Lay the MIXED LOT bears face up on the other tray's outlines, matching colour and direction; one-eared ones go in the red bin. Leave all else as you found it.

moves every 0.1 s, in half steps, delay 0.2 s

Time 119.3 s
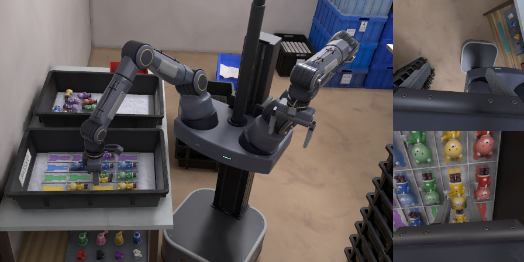C536 R434784549501600500511500401030e465675600 L596705530500600500413500550110e642648593

R501520502
R501540502501498502500
R501542502
R501528502500500500510
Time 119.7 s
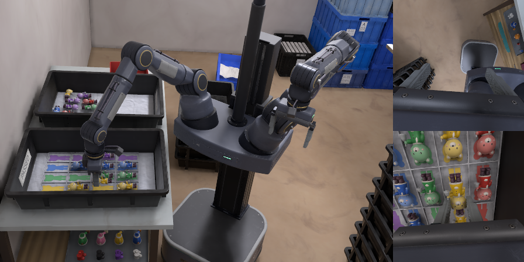C536 R434788549500600500512500401030e465677598 L596705530500600500413500550110e642648593

R501512502
hold
hold
R501496502
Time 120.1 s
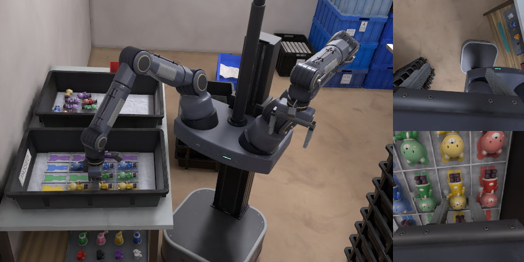C536 R434792549500600500512500401040e464679597 L596705530500600500413500550110e642648593

R501482502
R501460504
R497430509500508500500
R491406519500520500500
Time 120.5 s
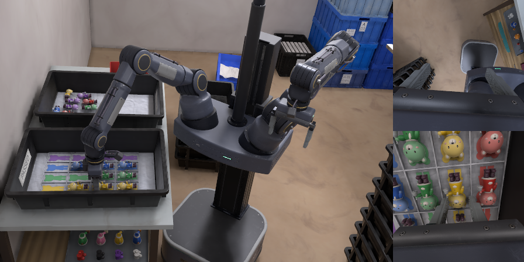C536 R434788549500600500512500401040e464677598 L596705530500600500413500550110e642648593

R479402542500548500500
R470412566500576500500
R464434576500592500500
R464452576500596500540e522466531
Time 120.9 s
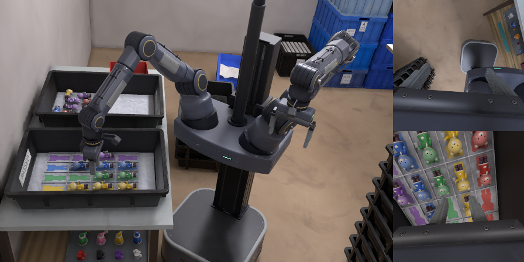C536 R429769557500600500479500402040e469666608 L596705530500600500413500550110e642648593

R461466579502600499540
R460472581502602499540
R460480581500598500540
R460484583501600502538
